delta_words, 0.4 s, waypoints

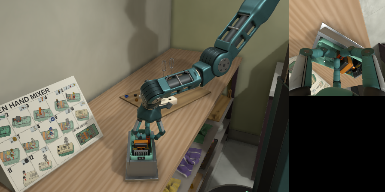R 4 607 854, -6 100 0, 3 0 -100, 17, tips 0 -15 134, 15 9 137, -15 9 137. Base. Camera 702, -1 45 89, 100 1 0

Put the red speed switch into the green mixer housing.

R down 1 tipaway 0 open 10t500494503i503502500m497502500 B500500500
